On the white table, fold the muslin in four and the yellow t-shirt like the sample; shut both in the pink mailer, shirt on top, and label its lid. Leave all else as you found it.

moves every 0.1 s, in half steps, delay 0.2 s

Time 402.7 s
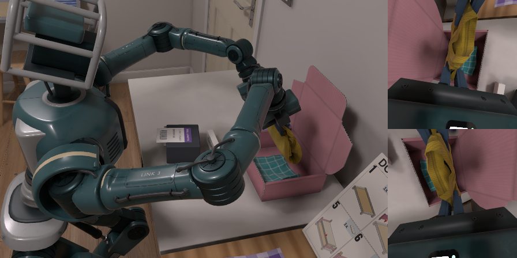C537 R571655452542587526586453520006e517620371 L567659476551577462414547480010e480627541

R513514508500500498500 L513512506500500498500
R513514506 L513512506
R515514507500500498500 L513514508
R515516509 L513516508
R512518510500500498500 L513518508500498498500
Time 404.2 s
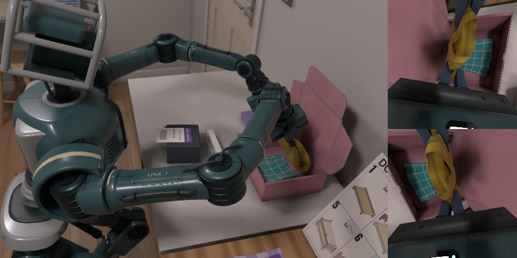C537 R581670458545585527585450519006e520628378 L578673482553576463415550481010e484636539

R508530503 L512524502504502501500
R508530501 L508530501
R506530501502502500500 L504530503
R502530500504502503500 L502530502504502503500
R498530500504502503500 L500528500
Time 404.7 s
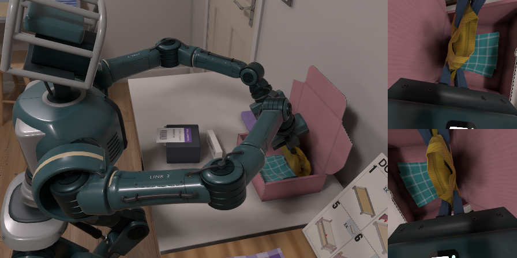C537 R584678459545585528585450516006e521633379 L581681483552577464415550484010e486640536

R494530497503502505500 L496530497503502505500
R492528497503502505500 L492528497503502507500
R490526496503502507500 L492524497503502509500
R490524496503502509500 L492520497503502509500
R492522497502502511500 L492518497502502511500
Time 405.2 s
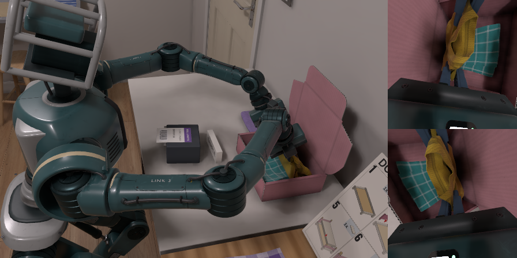C537 R583685458543585530587452513006e522636377 L580688482549580466413547487010e486642535

R492518497502502511500 L492516497502502511500
R492518499500502510500 L492514497500502510500
R492516497500502510500 L494514499500502510500
R492514499500502510500 L494512497500502510500
R494514497502502511500 L494512497500502510500
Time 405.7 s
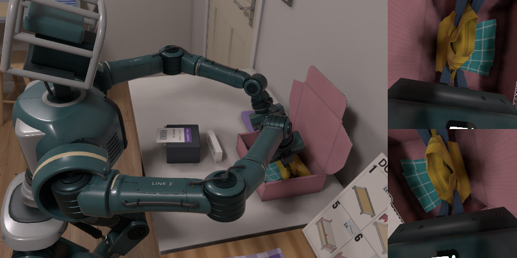C537 R581691458534589531591461511006e522640377 L578693482540585466408539489010e488644532

R494514499502502511500 L494510497501502508500
R494512497501502508500 L496510499503502509500
R494512499501502508500 L496510497503502509500
R496510499501502508500 L496510497501502508500
R496510499501500508500 L496510499501502508500
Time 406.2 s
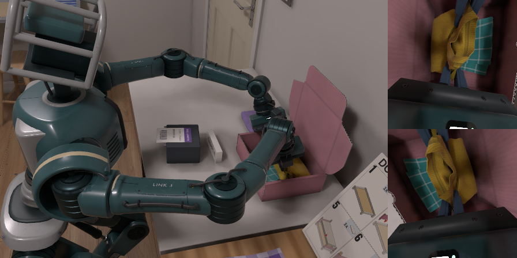C537 R579694457528591531594467509006e522641378 L577695481533588467406532491010e490645529

R496508499501500506500 L496508499501502508500
R496508497501502506500 L496506497501500506500
R496508497501502506500 L498506500501500506500
R496508499501500506500 L498506500501502506500
R496508499501500506500 L498506498
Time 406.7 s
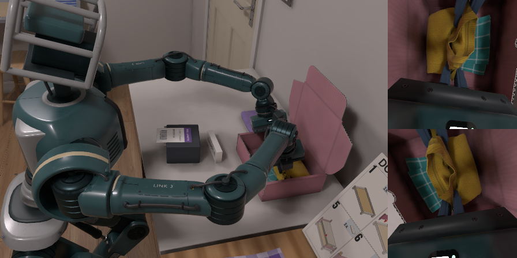C537 R578696457523592532596474508006e522643378 L576698481527590467404526492010e491646526

R498506500 L498504498501500504500
R500504500499502504500
R500502500 L500500500500500502500
R500500500500500500500
hold
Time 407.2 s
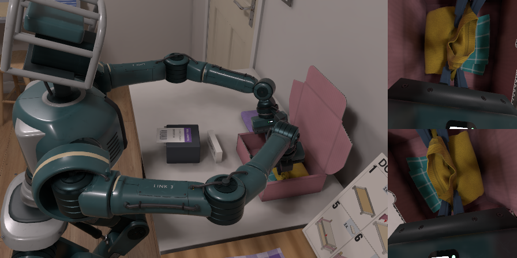C537 R578698457519593532597478507006e522644379 L576699480524592468403523493010e492646523

L498502500
hold
hold
hold
R500500500500500500506 L500500500500500500510
R500500498500500500512 L500498500
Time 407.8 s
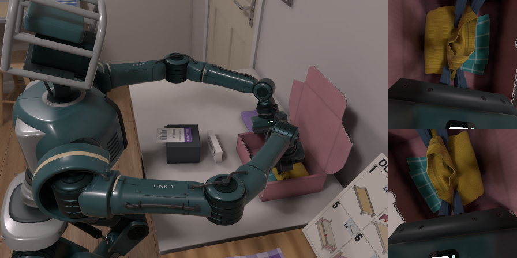C537 R578698457520593532597477507006e522644379 L576699480524591467403523493010e492646523

R498500498
R498498498500500502506 L500498500500500502504
L500498498
R500498500500500500506 L500498498500500500506
R496498499500498500500 L498498500500500500500
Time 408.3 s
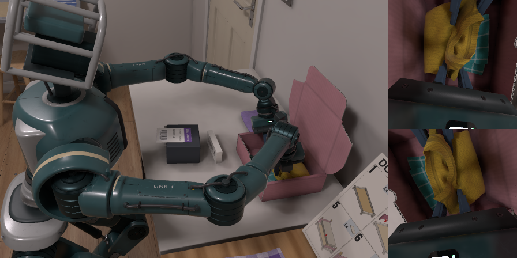C537 R578697456519593532597478507024e522644378 L576698481523592467403522492024e492646523

R496498499500498502506 L496498499500498502506e500492502
R494500499499498504500 L494498499e499490504
R492500499499498504506 L492500499500498502506
R490500498500498502500 L490502500
R492498499500498502506 L488500498500498502506
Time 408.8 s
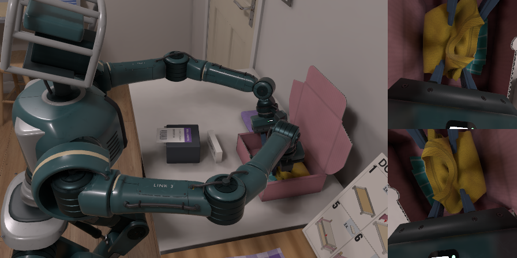C537 R576697456517593532597479509040e522643378 L575698480523592467403521492040e492645523

R492498499500498502500 L488498498499496504500
R492498499500496502504 L488498498499498504504
R494500499502496502500 L490498498502498502500
R494500499501496504504 L490498498502496502505
R494500499 L492498501501496504500
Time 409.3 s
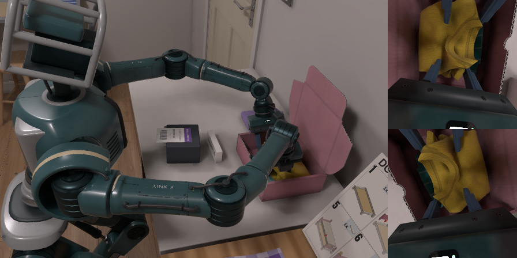C537 R574697455515593533598481511052e522643377 L572698480521592468402519489052e491644526

R494498501499498504505 L490498500499496504504
R494498499501496504500 L490498498499496504500
R494498499501496504504 L492498499501496504505
R494500499501496504500 L494496497501498504500
R496500501499496504500 L494496497501498504500
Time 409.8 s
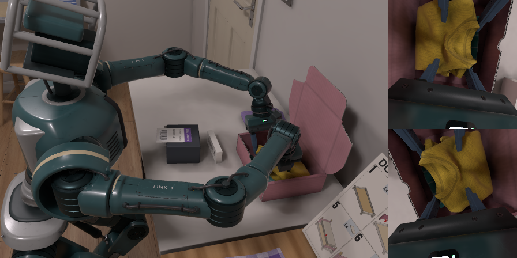C537 R573696455510594534598484514065e522644377 L569697480520593469402516485065e490643528

R498496500 L494494499
R498492500500498502500 L494492499500498502500
R496488499 L496488499500498502500
R496484499499500504503 L496484499
R498480500499500504500 L498482500500498502500
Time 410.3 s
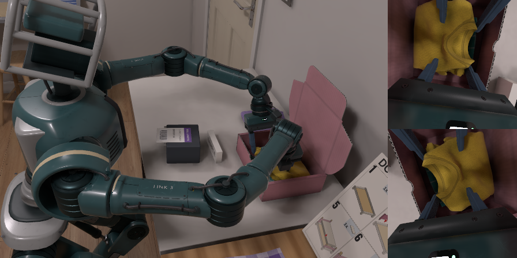C537 R572695455507594534598487517065e522643377 L568695479517594470402513483066e490642527

R498478500500498502500 L498480500499498504500
R498480500500498502500 L498478498
R498480498 L496478497500500502500
R500480500 L496480499
R500480500500498500500 L498482500
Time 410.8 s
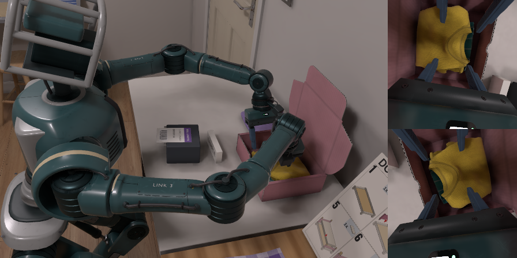C537 R571690455504594534598489518068e522641378 L567690479516594470402511482066e490639527

R498480500 L498482500500498500500
R498480498 L498480500e498484500
R500480498 L498478500e498480498
R500478500500500500497 L498478500
R498476502500498500500 L498478500
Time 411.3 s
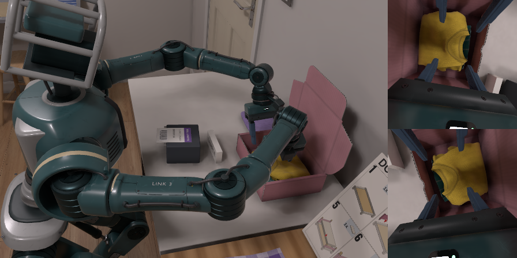C537 R571684455504594534598489519068e522639378 L566684479516594470402511481066e490636527

R498478500 L498478500500498500497
R500478500500498500500 L498478500500496500497
R500478500500498498497 L498478500500496498497
R500476500501496496500 L496476499
R500476500 L496474499501498496500
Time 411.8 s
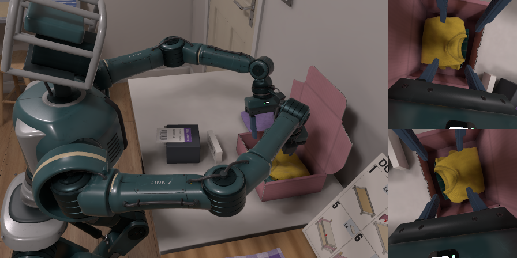C537 R571679455503594534597489520062e522637379 L566679479517594470403511480062e490633527

R498474500500496498500 L496474499501498496500
R498476502500496498500e496484497 L496478501500496498500
R500484500e496486497 L498486502
R500496500500500498497 L500494500500500498497
R500502500 L500500500500500500497
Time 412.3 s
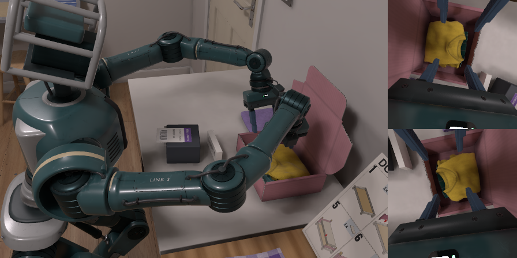C537 R570672455505594535596486523062e521633378 L565673479520594471404513477062e488630529

L500500500500500500500
hold
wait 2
R502504500500500502500 L502504500
R502508498500500502497 L504508499500500502497
R505510497 L505510497
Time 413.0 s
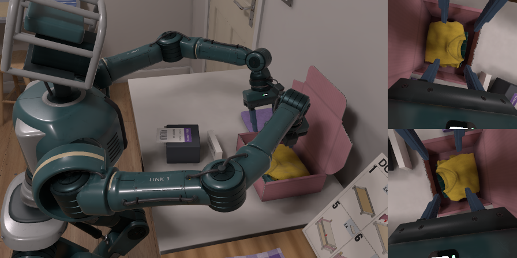C537 R570672455505594535596486523059e521633378 L565673479520594471404514477059e488630529

R507510495500500502500 L503510496
R507512495 L504512499
R505514495500500502495 L506516499500500502495
R505516493 L507516497
R507516495500500502497 L505516495500500502497
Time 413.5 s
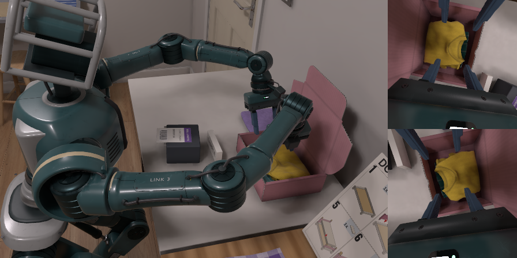C537 R571675454504594534596488523052e522634379 L566675478519594471403513477052e489632527

R507516497500500502500 L505516497500500502500
R505518497500500502496 L504518499499500504497
R505518495500500502500 L504520499
R505518495499500504497 L505520497500500502497
R504520499 L503520496500500502500
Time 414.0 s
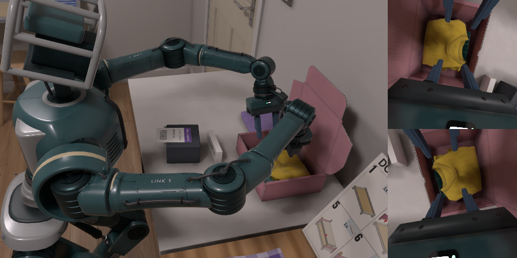C537 R573680453502594534597490523044e522637379 L567680477516594471403510477045e491634525

R502522500500500502500 L502520498
R502522500500500502500 L502522500500500502500
R502522500500500502497 L502524500500500502497
R502522500500500502500 L502524500500500502500e503504494
R500522500500500502500 L502520500500500502500
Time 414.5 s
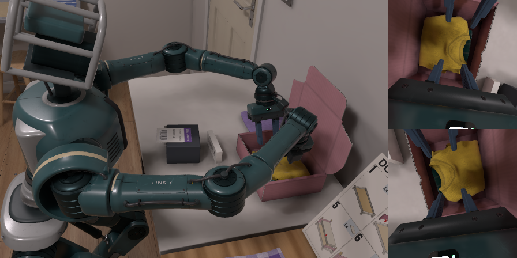C537 R574685452500594534597492523041e522639380 L568685477515594470403508477042e492637524

R500514500 L502510498
hold
hold
L498500500
hold
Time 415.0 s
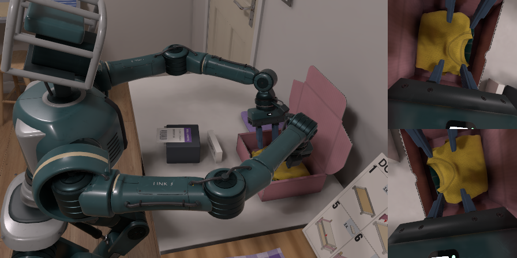C537 R574689452498594534597493523038e522641381 L569689477514594470403507477039e492638522

hold
R500500498
R500504498 L502506500498500502500
R500510498498500502500 L502510500
R500512500 L500512500500498502500
R500512500500502502497 L500510500500498502497
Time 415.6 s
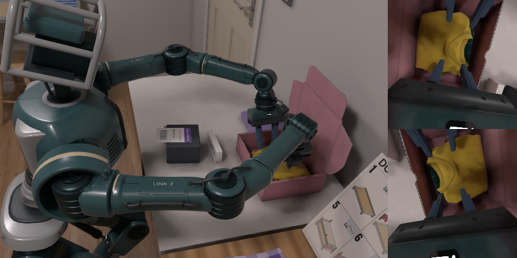C537 R574689452499594534597493523038e522642380 L568690477514594470403507477039e492639523

R502512498 L500512500
R502512498 L500512500
R500512500 L500512502
R498512502498498502500 L500512502500500502500
R498512502 L498512502
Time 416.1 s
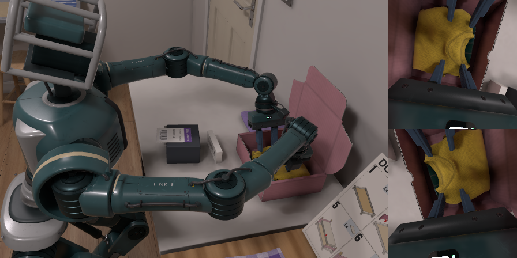C537 R575692452498594533597495522035e522643381 L568693477512594469403505477036e492641522

R495510503 L496510501
R495510503 L495510503
R495510503 L495510503
R495510503500500502500 L495510503500500502500
R493510503 L495510503
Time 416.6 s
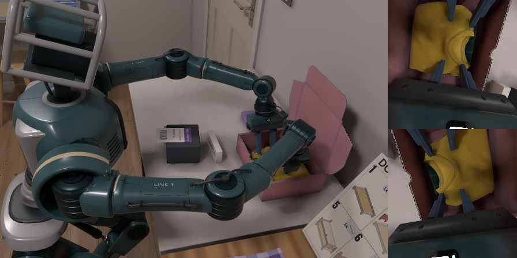C537 R574695452497595532597496523035e523644382 L568696477512594469403504477036e492642523

R493512503 L496510501
R496512501 L496510501
R496510501 L495510503
R496510501 L493512503
R496510501 L494510501
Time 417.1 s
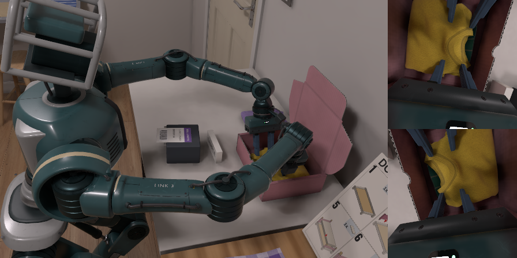C537 R572698453496595532597497523035e523646382 L567698478511594469403503477036e492643524

R496510501 L496508499
L498506500
R498504500
hold
hold
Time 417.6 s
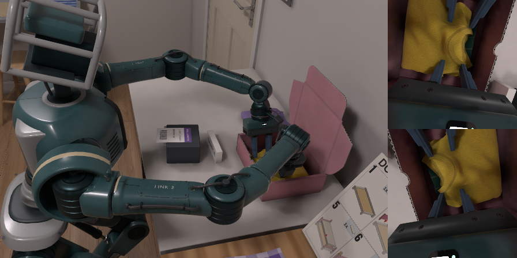C537 R571700453496595532597497523035e523647381 L565701478511594469403503477036e491644526

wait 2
R500502500 L500502500
R500504500 L500504500
R500506502 L500506502
R500508502 L500506502
R500510502502500502500 L498506502
L498506500
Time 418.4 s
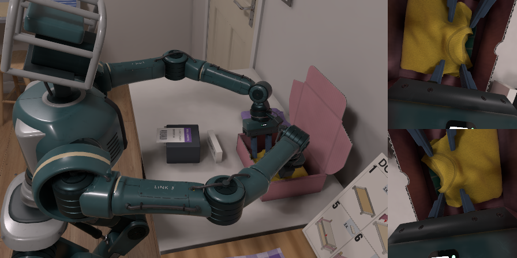C537 R571701454496595532597496523035e522647381 L565701478511594469403503477036e491645526

R500506502 L500506500
hold
hold
hold
R498498500500500500500 L500496500
R498492500 L500490500
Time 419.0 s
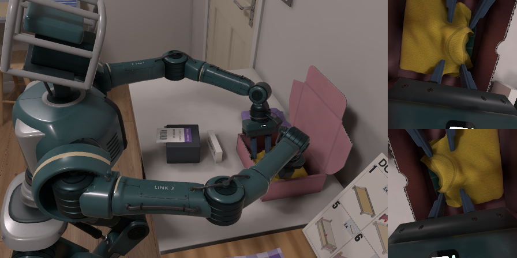C537 R571702454495594533597497523035e522648381 L565702478511594469403504477036e491645526

R500484500 L500484500
R500480500500500498500 L500478500500502498500
R500474500 L500474502
R500472500 L500472502
R500470502500500498500 L500470500e498478500
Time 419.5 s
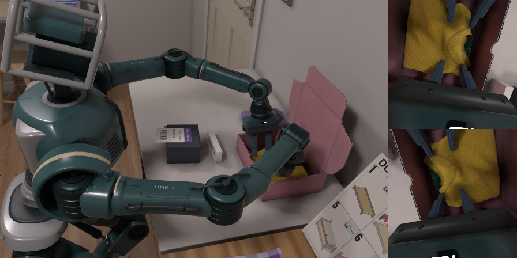C537 R571697454497594533597496523035e522646380 L565697479511594469403504477036e491643527

R498470500 L500468498500500498500
R498466498501500496500 L500466500503500496500
R498466500501500494500 L498466502503500494500
R498464500501500494500 L498464502501500494500
R498464498501500494500 L496466501501500494500
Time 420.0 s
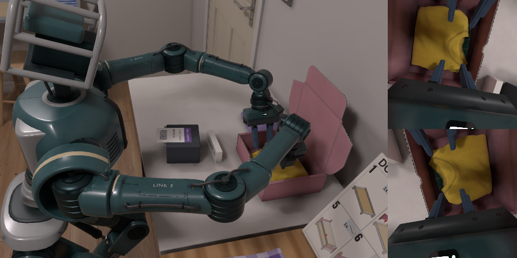C537 R570689454499594533597493523035e522641378 L565689479514594470403507477036e490638528

R497466495501500496500 L495466503
R497466495501500496500 L496464501501500496500
R497466495501500494500 L496466501501500494500
R497468495501500494500 L495468503501500494500
R497470495 L493472503501500496500
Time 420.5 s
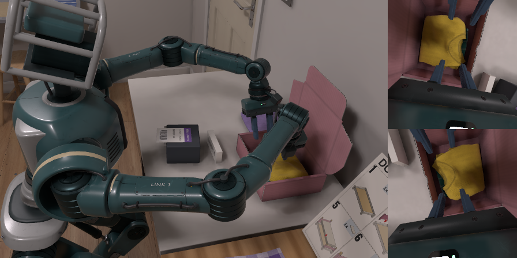C537 R570679453504594534597487523035e522637375 L564679479519594471403512477036e488633531

R497472495501500496500 L493472503501500496500e493478507
R497476495 L495474503501500496500
R497478495503500496500 L495478503
R496482497 L496482501500500498500
R498484498500500498500 L496484501
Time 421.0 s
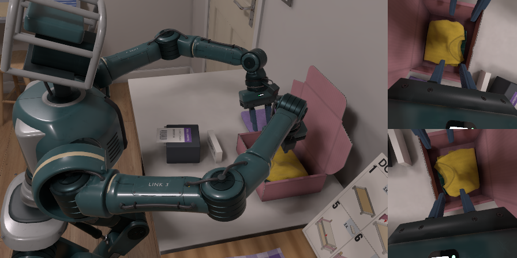C537 R569673451507594535596484522035e521634373 L562673480522593471404516477036e486629533

L498490502502500498500
hold
hold
R500500500
hold
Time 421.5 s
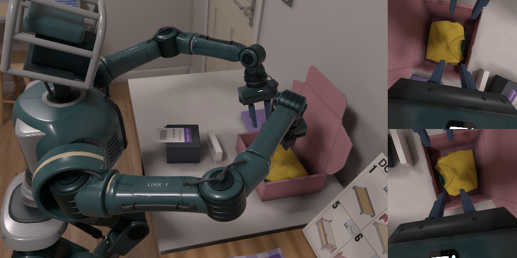C537 R568670451509593535596483522035e521633372 L562670480523593472404517477036e485628533

R502498498500500498500 L502498500500500498500
R507494495501500496500 L505494505501500496500
R513490494501500494500 L508490512501500496500
R515488492501500494500 L510488514503500494500
R518488491499500494503 L511488516503500492503
R520486489499502492500 L513486516503498492500
R522484490500502490500 L515484519503498492500
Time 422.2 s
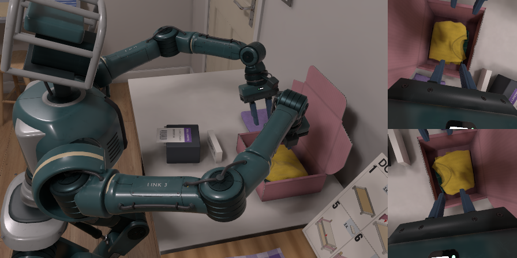C537 R571668450512593536595479522036e520632371 L564668482527593474405521478036e485627534

R524484488500500490500 L515484519506500491500
R524482488500500490500 L517482521506500491500
R526480488500502490500 L518482523506498491500
R529478487502502488503 L518480523504498488503
R529480487502500488500 L520480526504498488500
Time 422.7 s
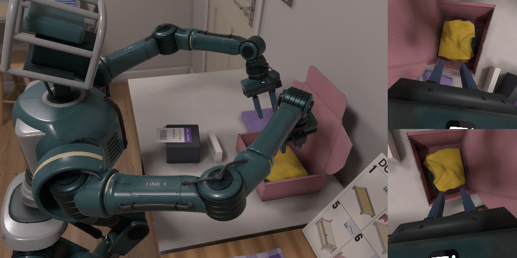C537 R577664447520592535593471522038e520630371 L567664487533592477407528478039e484625534

R529480487500500488504 L520478526506498489500
R529478487500502488500 L520478524506498489500
R531478485500502488500 L520478526506498489500
R531478485500500488500e496486497 L520478526506500489500e494486501
R531478487500500488503 L520478526506500489504
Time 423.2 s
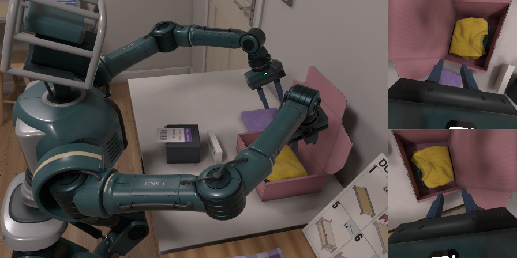C537 R584658443530589535590461520043e519628370 L572658494543589482410539478042e483624535

R529476485500502486500 L520478526504498488500
R529478487500502488500 L520480524504498488500
R529480487500502488500 L518480523506498489500
R529480487500500488500 L518480523506498489500
R525482486500500490500 L518480523506498491500
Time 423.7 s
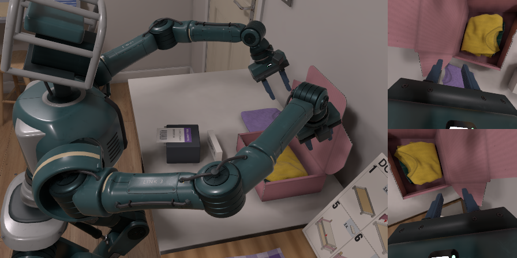C537 R593652439541584535585451519046e518625369 L578652501552584487416549479046e482621536

R524482488500502490503 L517482519504500490503
R522484490502502490500 L515484517504500490500
R520486491501500492500 L513486518503498492500
R520486491499500492500 L511486516503498494500
R517488493499500492500 L512488514503500494500
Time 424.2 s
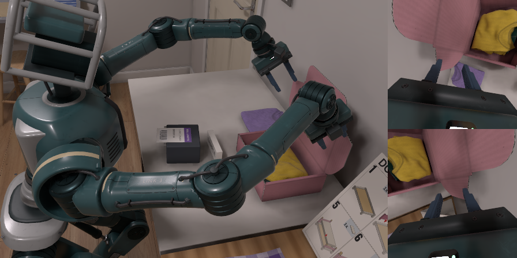C537 R599647435549580535580443519049e518625369 L583647506560580491421558481049e481621536

R513490494499500494500 L510490512503500494500
R509492493501502496500 L507494507503500494500
hold
L500500502
R502500500
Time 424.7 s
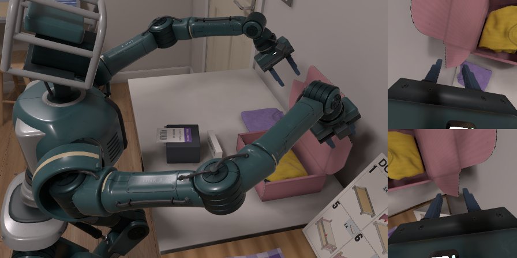C537 R603645434554577534577439518049e518624369 L585645509563577493423562482049e481620536

hold
hold
R504506503 L506506501
R510512504 L510510504500498502500
R512514504 L512514504
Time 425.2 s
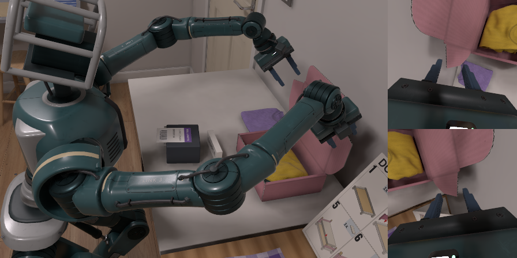C537 R603644433554577534577438518049e518624369 L585645509564577493424562482049e481620536

R512514504 L512512502
R510512504 L510512502
R508512503 L508512501
R506512501 L506512503
R506514501 L506512501
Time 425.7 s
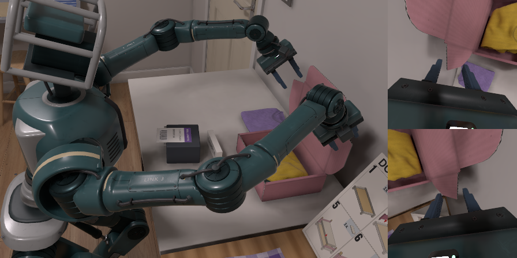C537 R606648434554577534577438518049e519626372 L588648510563577493423561482049e483622534

R506514501500500502500 L506514501500500502500
R504514503 L504514501
R504514503 L504514501
R504512501 L504512501
R502510498 L502510500500500502500
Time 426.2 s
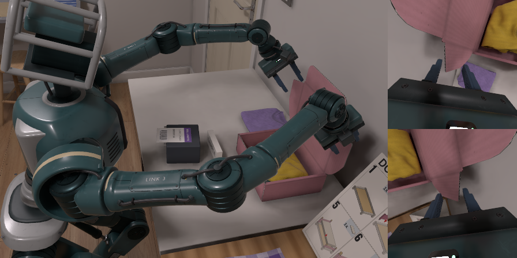C537 R607651435553578534577439518049e520627373 L589651511562578493423560481049e484624533

R500506500498500502496 L500508500500500502496
R498504500497500504500 L498504500500500502500
R496502499499500506496 L496502499499500504495
R492502497499500506500 L492502497499500506500
R488502496499500506496 L488502496499500506496
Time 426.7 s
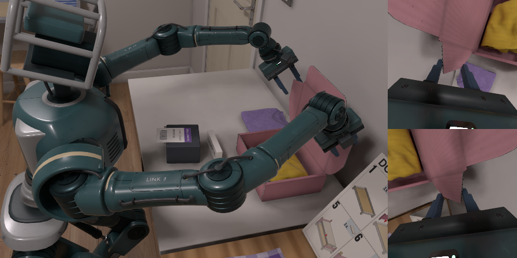C537 R607654435552579533578441519041e520628374 L590654511561579493422559481041e485625533

R484500497499500504500 L484502497499500506500e493490505
R483500495499500504496 L482502497499500506496
R481502495499500506500 L481502495499500506500
R483502495499500506497 L483502495497500506497
R484502497499500506500 L483500495497500506500
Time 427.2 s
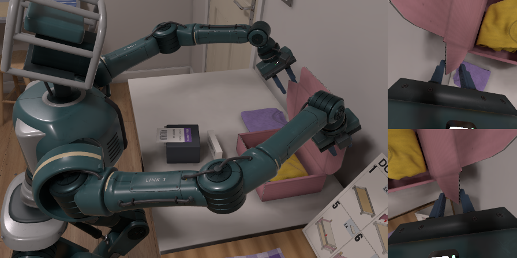C537 R604654434548581533581444519033e520628373 L586654510557582493419555481033e484624533

R485502495497500506496 L484500497499500506496
R485504495497500508500 L487502496499500506500
R487504496499500508497 L487504496499500506497
R488504498499500506500 L487504496499500506500
R488504498499500506496 L486504498499500508496
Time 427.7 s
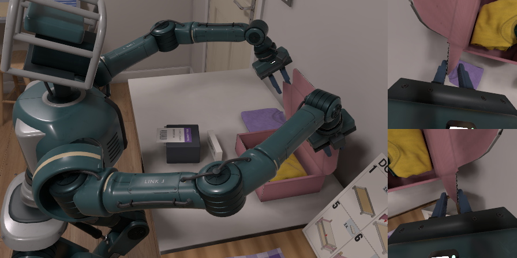C537 R600654433544584531584449520026e519627371 L582654509553584491416551480027e483623535

R487506496499500506500 L486506498499500508500
R487506496499500508497 L488506496499500506496
R488506498497500508500 L490506496499502506500
R492504501497500506496 L492504497497502508497
R494504499499500506500 L494504499497500508500
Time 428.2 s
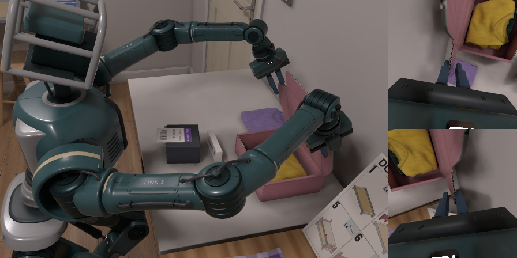C537 R596656432539587531587454520017e519627370 L578655508548587491413545479016e482623536

R496502499499500506500 L494502499499500506500
hold
R498500500
hold
R500500500500500500503 L500500500500500500503
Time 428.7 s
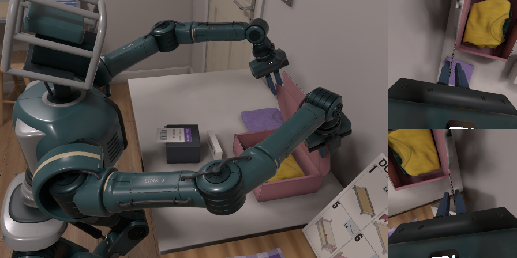C537 R595656432534589529589459521013e519627371 L577656508543589489411540479013e483623535

hold
R500500500500500500493 L500500500500500500494
hold
hold
hold
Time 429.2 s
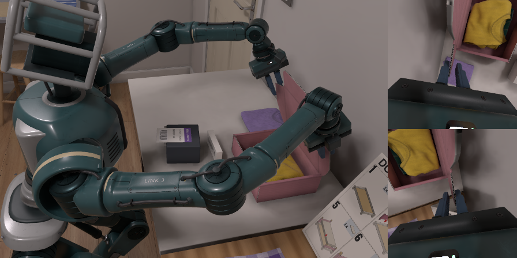C537 R595656432534589529589459521009e519627371 L577656508543589489411540479011e483623535

hold
R502500500 L502500500
hold
L500500500500500500503
R500502500500500500497
L500500500
L500500500500500500496
